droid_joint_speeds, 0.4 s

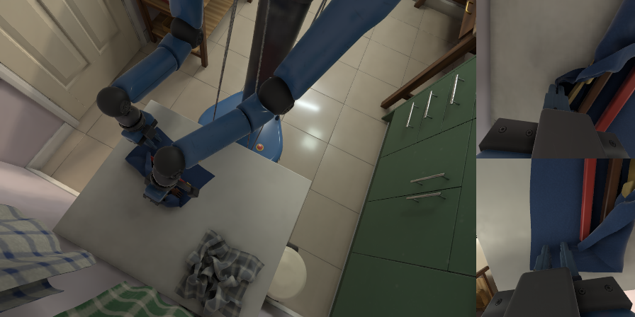R joints 3 4 99 12 -103 -90, 462 -190 799, 0 20 -98, 100 0 0, 20. L joints -29 26 67 -3 -66 -63, 622 -72 813, 42 -17 -89, -91 0 -42, 2. Torso joints 678. Base. Camera 605 140 1521, -30 -6 -95, -45 89 8

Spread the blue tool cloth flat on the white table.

[0.00, 0.01, -0.02, 0.00, 0.00, 0.00, 0.90, 0.00, 0.00, 0.00, 0.00, 0.00, 0.00, 1.00, 0.000, 0.000, 0.000, 0.000]
